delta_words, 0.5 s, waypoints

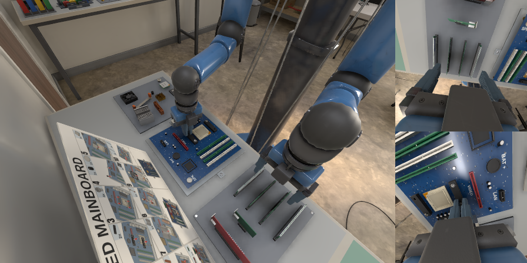R -25 518 412, 0 100 0, -88 0 -48, 7. L 211 429 179, 0 100 0, -62 0 78, 94. Base. Camera 556, 2 78 62, 100 -3 0

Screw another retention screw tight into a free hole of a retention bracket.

R up 1 cw 57 close 7 L right 0 B500500500
